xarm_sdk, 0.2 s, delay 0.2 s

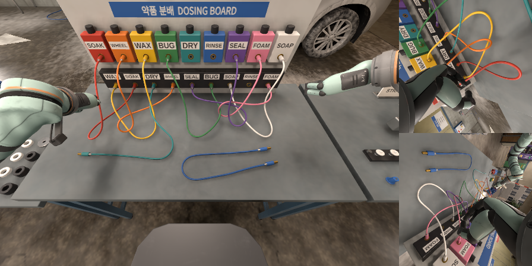R 495 -309 1076, 80 -1 -60, -19 95 -27, 0, tips 15 31 90, 15 47 91, 6 37 62. L 489 364 1004, 39 72 -57, -74 61 27, 6, tips 14 -26 91, 15 -53 92, 5 -36 62. Base. Head 0 45. Camera 155 0 1328, 58 0 -81, 0 -100 0
right.set_servo_cartesian([494.6, -309.2, 1075.5, -155.8, 49.1, -150.1])
right.set_gripper_position(0)
right.move_thumb(14.7, 31.3, 90.4)
right.move_index(15.5, 47.3, 91.3)
right.move_middle(5.7, 36.8, 62.3)
left.set_servo_cartesian([489.2, 364.0, 1003.9, 155.0, 50.7, -149.4])
left.set_gripper_position(68)
left.move_thumb(14.2, -25.7, 91.2)
left.move_index(14.7, -53.1, 91.9)
left.move_middle(5.2, -36.5, 62.3)
base.move(0.0, 0.0, 0.0)
head.move(0.0, 45.0)

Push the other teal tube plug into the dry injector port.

right.set_servo_cartesian([494.2, -309.0, 1075.7, -155.8, 49.1, -150.1])
right.move_thumb(14.4, 31.4, 89.9)
right.move_index(15.2, 47.5, 91.4)
right.move_middle(5.6, 36.8, 62.4)
left.set_servo_cartesian([452.4, 383.6, 922.9, 155.4, 49.5, -127.8])
left.set_gripper_position(31)
left.move_thumb(14.2, -30.0, 90.6)
left.move_index(14.5, -53.0, 91.8)
left.move_middle(5.2, -36.5, 62.2)
